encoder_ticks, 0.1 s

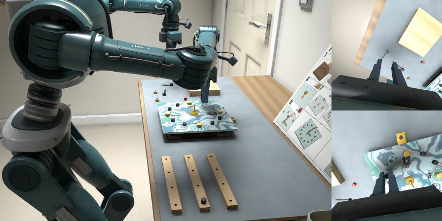R joints 77 1 -83 77 -104 94 -106, 453 67 72, 0 0 -100, 0 -100 0, 10. L joints 88 81 -89 117 -91 90 -128, 374 371 121, 0 0 -100, 27 -96 0, 28. Torso joints 378. Base. Camera 218 -958 498, 9 91 -41, 99 -10 0
2926,2064,1106,2923,867,3112,845,10,3052,2965,1038,3377,1017,3070,592,28,378,0,0,2048

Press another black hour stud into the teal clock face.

2922,2039,1101,2892,861,3100,838,8,3052,2966,1038,3378,1018,3070,592,28,378,0,0,2048
